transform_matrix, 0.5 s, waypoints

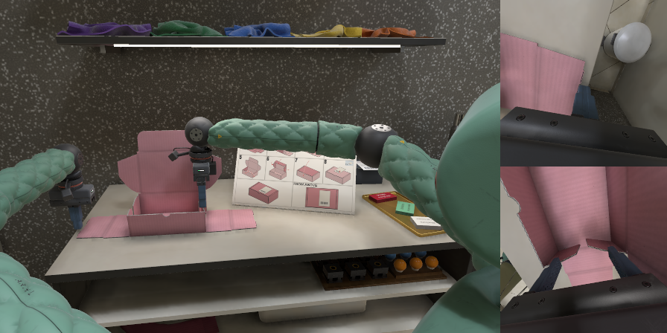R 893 53 85, -1 1 -100, 95 -30 -1, 88. L 999 415 22, 0 0 -100, 29 96 0, 0. Base. Camera -30 325 505, 86 -41 -32, -43 -90 0
right matrix: 0.300 0.954 -0.006 0.893 0.954 -0.300 0.012 0.053 0.010 -0.010 -1.000 0.085; gripper: 0.088
left matrix: -0.956 0.292 0.002 0.999 0.292 0.956 0.003 0.415 -0.001 0.003 -1.000 0.022; gripper: 0.000
base: 0.000 0.000 0.000

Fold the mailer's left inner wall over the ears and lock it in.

right matrix: 0.297 0.955 -0.004 0.893 0.955 -0.297 0.008 0.053 0.007 -0.006 -1.000 0.070; gripper: 0.080
left matrix: -0.946 0.325 0.001 1.014 0.325 0.946 0.001 0.407 0.000 0.002 -1.000 0.009
base: 0.000 0.000 0.001
